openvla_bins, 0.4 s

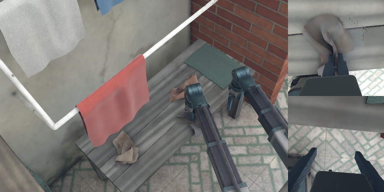R 473 36 1641, 11 57 81, 71 -61 34, 80. L 252 114 1615, 10 58 81, 72 -60 34, 5. Camera 1903, -11 -58 -81

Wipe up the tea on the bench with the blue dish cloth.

128 128 128 128 128 128 255 164 96 146 128 128 128 0
